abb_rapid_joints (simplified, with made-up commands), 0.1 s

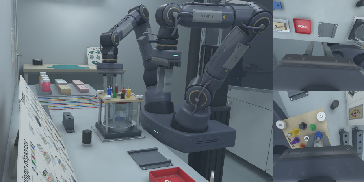R joints -29 19 3 108 -11 56 -43, 376 -26 198, 4 21 -98, 99 -17 0, 25. L joints -43 -15 -40 105 -30 88 5, 309 341 280, 0 0 -100, 0 -100 0, 34. Torso joints 527. Base. Camera 722 1091 432, -38 -90 -19, -92 38 5
T_ROB_R: MoveAbsJ [-29.0,18.7,2.6,108.1,-10.6,56.1,-42.9], v10, fine, tool0;
T_ROB_R: g_MoveTo 25.5;
T_ROB_L: MoveAbsJ [-43.1,-14.8,-40.4,105.1,-29.5,88.0,5.3], v10, fine, tool0;
T_ROB_L: g_MoveTo 33.6;
Set_torso [526.7];
Set_base [0.0,0.0,0.0];

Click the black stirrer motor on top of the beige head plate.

T_ROB_R: MoveAbsJ [-29.2,18.4,2.7,107.5,-10.5,57.1,-42.9], v30, fine, tool0;
T_ROB_L: MoveAbsJ [-43.3,-14.0,-40.6,105.3,-29.1,87.2,5.1], v40, fine, tool0;
Set_base [-0.1,-0.1,0.0];
